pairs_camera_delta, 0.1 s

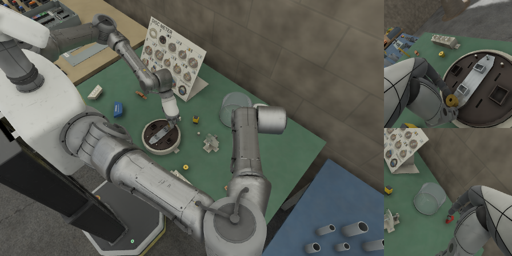R 220 -4 872, -1 54 84, 23 -82 52, 54, tips 11 2 134, 16 99 135, 7 47 80, -11 43 71. L -108 -25 1173, -2 52 85, -41 -78 47, 13, tips 15 -31 134, 16 -72 136, 7 -48 70, -11 -46 61. Base. Camera 1044, 1 -54 -84

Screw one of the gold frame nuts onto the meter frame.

R: position x=+0 y=-1 z=+0 rotation rx=-0.1 ry=+0.1 rz=+0.0 grip=+1 thumb thumb_x=+0 thumb_y=+0 thumb_z=+0 index index_x=+0 index_y=+0 index_z=+0 middle middle_x=+0 middle_y=+0 middle_z=+0 ring ring_x=+0 ring_y=+0 ring_z=-1 | L: position x=-1 y=+2 z=-1 rotation rx=-0.6 ry=-12.5 rz=-21.5 grip=-1 thumb thumb_x=+0 thumb_y=+1 thumb_z=+0 index index_x=+0 index_y=+1 index_z=+0 middle middle_x=+0 middle_y=+0 middle_z=+1 ring ring_x=+0 ring_y=+0 ring_z=+2 | base forward=+0 left=+0 turn_left=+0.0
